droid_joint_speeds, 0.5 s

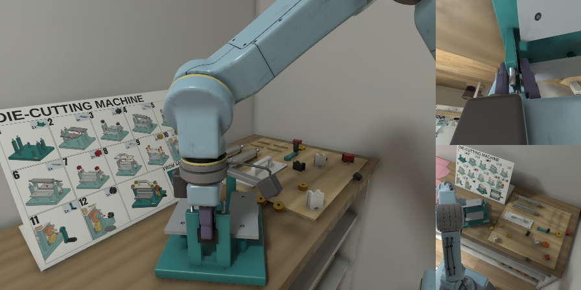R joints -4 26 37 108 -35 61 -2, 453 242 98, 0 1 -100, 57 -82 0, 19. Torso joints 453. Base. Camera 227 464 336, 64 -70 -32, -75 -66 -3

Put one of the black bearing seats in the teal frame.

[-0.01, 0.02, -0.01, 0.02, -0.01, -0.04, 0.03, 0.82, 0.000, 0.000, 0.000, 0.000]
